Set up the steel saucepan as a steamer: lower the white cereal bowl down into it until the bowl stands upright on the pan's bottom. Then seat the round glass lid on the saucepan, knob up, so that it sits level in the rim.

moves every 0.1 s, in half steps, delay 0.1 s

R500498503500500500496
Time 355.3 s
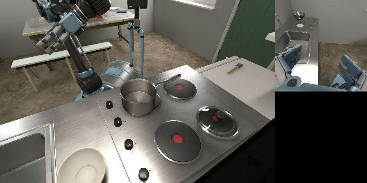C542 R411552377420551468467507594120

R507506495500500497500
R515516483501498490490
R522528466502498483500
R529540451501496477489
R537550439501496472500
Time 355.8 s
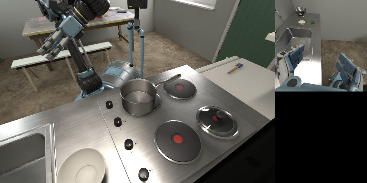C542 R415558370427560468467510594100

R541556432502496467489
R542558428502494467500
R542558428501494466490
R544558429501494466500
R544558429501494466490
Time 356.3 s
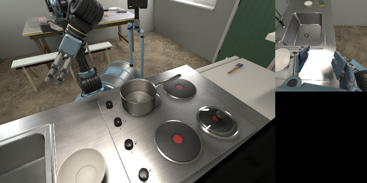C542 R426574350449580467468518593080

R542556428502494464500
R542556428502494464490
R542558428501494466500
R542556428501494466489
R542556428501494466500
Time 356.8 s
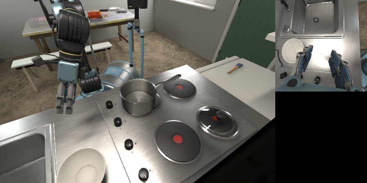C542 R437590330478592468471525592052

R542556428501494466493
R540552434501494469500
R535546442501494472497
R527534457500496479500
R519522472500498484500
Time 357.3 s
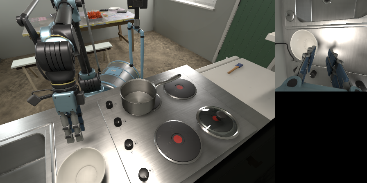C542 R447604313504595469474531591042

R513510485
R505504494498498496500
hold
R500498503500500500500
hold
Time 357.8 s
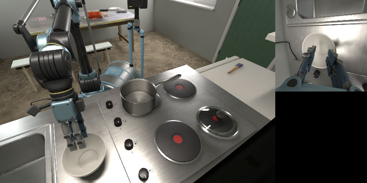C542 R448606310509595469475533591042

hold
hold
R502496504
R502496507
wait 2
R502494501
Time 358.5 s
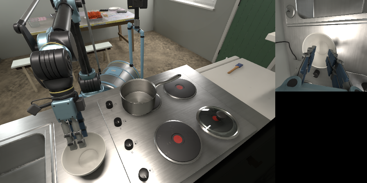C542 R448605311509595469475532591042

R501484508
R498478520
R495492539
R495512551500498500500
R496524553
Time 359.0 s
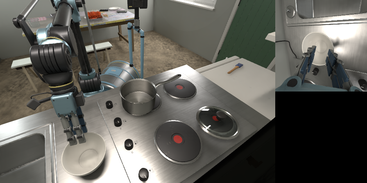C542 R447604316509595469475532591042

R498530541
R500534524
R502534507
R503528497
R503520497
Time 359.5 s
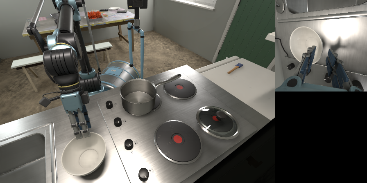C542 R447613323509595469474533591042

R503510500
hold
hold
R502496501500498500460
R502498501500498500460
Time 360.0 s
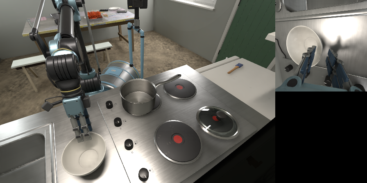C542 R447615322509595469474532591041

R500498503500500500462
hold
hold
hold
R503494503
R506480508500496503500
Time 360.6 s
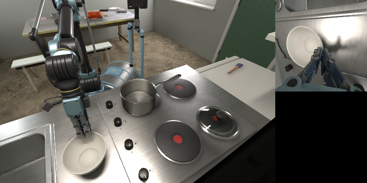C542 R447615322509595469473532591007

R511460518500490503500
R517438529503484503500
R524420537506478505500
R531412546508474507500
R538412554508470507500
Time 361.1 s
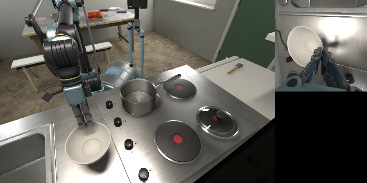C542 R451601329509597475459526588007

R542420564508468507500
R547428571508468507500
R552438577509468508500
R556448581509468508500
R560460587510470506500
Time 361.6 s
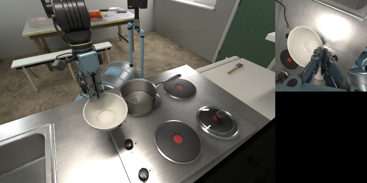C542 R463581347507599486434515573007

R561470591510470506500
R563482592509470505500
R563490592509472505500
R557496584509474505500
R550498573507478504500
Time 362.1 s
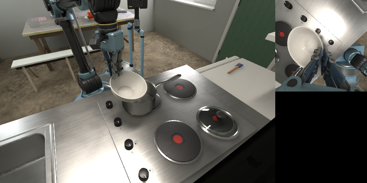C542 R479576371501600496415503553007

R538498554507486501500
R525498538506490500500
R513498519
R505498507
R503498503
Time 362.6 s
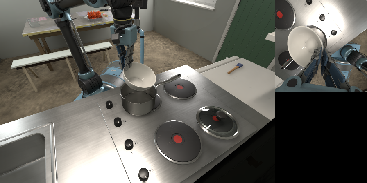C542 R485576381500600500410500544007

hold
hold
R502498504498500499500
R500508503
R500524503
R499542502
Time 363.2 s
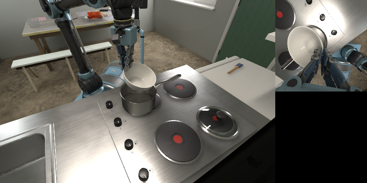C542 R485578381500600500410500544007

R497558503
R499566502
R500564503
R502552504
R502536504
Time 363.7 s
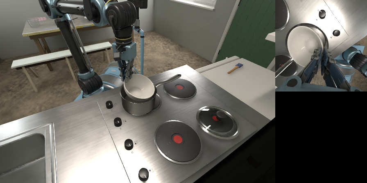C542 R485595381500600500410500544007

R502526501
R500520503
R500516503
R500516503
R500512503
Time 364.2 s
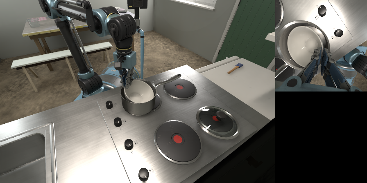C542 R485602381500600500410500544007

hold
hold
hold
R500496503498500499500
hold
hold
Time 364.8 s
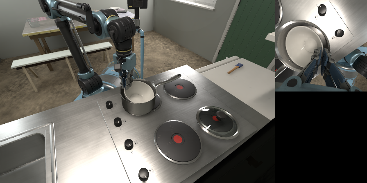C542 R484603381501600500410501544007

hold
hold
R502500501502500501510
R503502503502500501507
hold
R503502503499500502500
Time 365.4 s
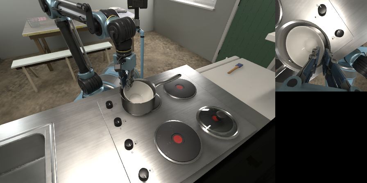C542 R485603381500600500410500544014

hold
hold
R500498503
R503486503
R503474503500500500503
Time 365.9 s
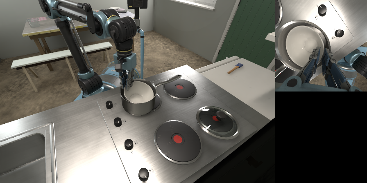C542 R485602381500600500410500544015

R506468500498498499500
R508464499496494499509
R513454498493490499500
R515450498489486498504
R514458499490488499500
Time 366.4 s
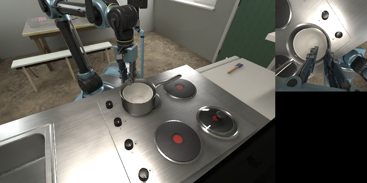C542 R487591380501600495407503537030

R510470501493492499500
R506484502
hold
hold
hold
hold
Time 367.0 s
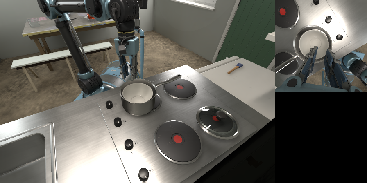C542 R488587379502600492406505534030

R518500497496494499503
R535502491491488498506
R553504485486484498500
R566504483483480498504
R578506481481476497500
R584508478480472496504
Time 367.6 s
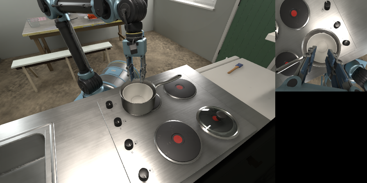C542 R501589375505598481402509520040

R585506476478472494500
R585506476477472496504
R586506477477472496500
R586506477478472494505
R585508476478472494500
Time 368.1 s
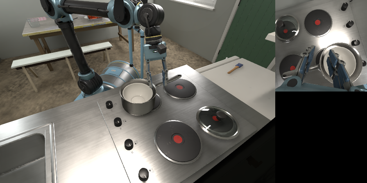C542 R524591368516592465401514491051

R585508476478472494504
R585510476478472494500
R585510476477472493504
R584512478476472495500
R584514478477472496504
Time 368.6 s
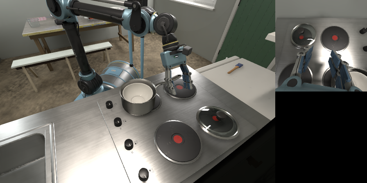C542 R547594361531583453408513463062

R584516478478472494500
R582518476478472494504
R581520478478472494500
R581520478479472497503
R572520481480474496500
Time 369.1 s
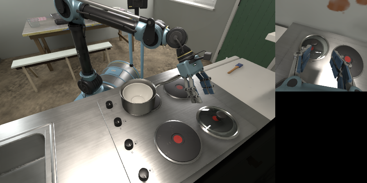C542 R569599355547571448421507439073

R561518485483478495500
R543512487487486497500
R529508491491490498500
R514504499
hold
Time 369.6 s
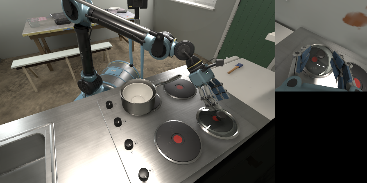C542 R582603351556563447432500427073

hold
hold
R505512494
R510528485
R514534481
R516530482
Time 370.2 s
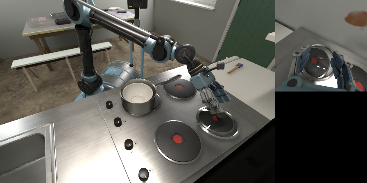C542 R584607348557563447432500427074

R517524483
R515518486
R508510494
hold
hold
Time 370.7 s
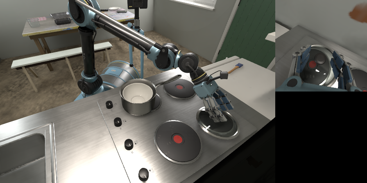C542 R587612344557563447432500427074

R502498504
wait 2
R500498503500500500460
R500498503500500500460
R500498503500500500460
R502500501500500500460
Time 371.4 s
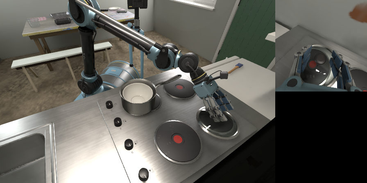C542 R587612344557563447432500427047

R502500501500500500460
hold
R496490505500502500500
R489474506
R479452511500502500500
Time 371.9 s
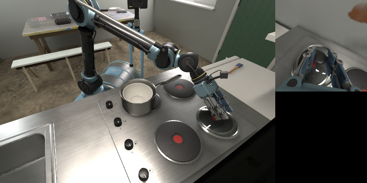C542 R586610345556564447431500427040

R468432515500504500500
R453420520500504500500
R442418524500504500500
R432424526498506499500
R424436529498506499500
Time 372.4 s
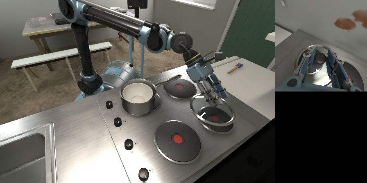C542 R572590349554564445428501430040

R414448531497506500500
R409460534499506502500
R406474534500506500500
R403486535500506500500
R402492536
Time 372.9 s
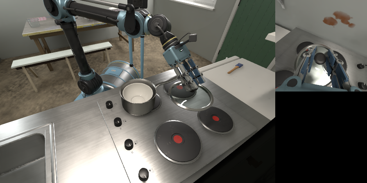C542 R547581358551564442425500434040

R402496539500504500500
R400498538500506500500
R402498536500506500500
R402500536500506500500
R403498537499506502500
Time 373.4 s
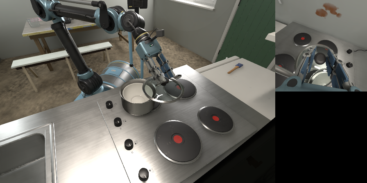C542 R519581367549564440422501437040

R407498536499504502500
R418498532500504500500
R437500527500504500500
R457498518
R477498511
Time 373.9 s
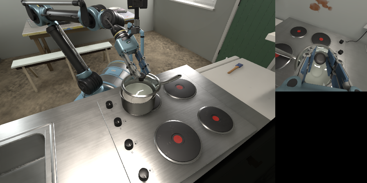C542 R499581374547563438420501440040

R492498509
hold
hold
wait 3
R505500507
hold
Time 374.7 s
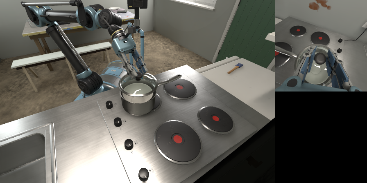C542 R498581374547563438420500440040

hold
hold
R500510506
R499524504
R500528503
R500524503
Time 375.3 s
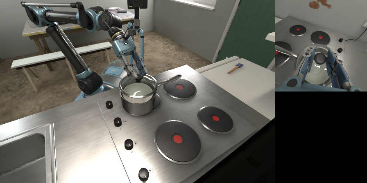C542 R498585374547563438420500440040

R500520506
R500516506
R502514504
R503514505
hold
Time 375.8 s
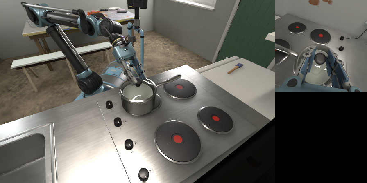C542 R497591374547563438420500440040

hold
hold
R502496504500500500500
hold
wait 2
R503500505500500500530
